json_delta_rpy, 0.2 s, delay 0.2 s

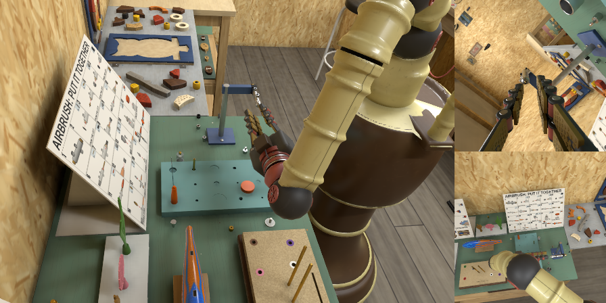R 440 150 170, 6 -100 -6, 69 9 -72, 22. Base. Camera 634 855 713, -13 -72 -68, -99 9 10

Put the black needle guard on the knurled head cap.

{"arm": {"position": {"x": 36.6, "y": -14.9, "z": -5.8}, "rotation": {"roll": 10.7, "pitch": 0.9, "yaw": 1.6}}}
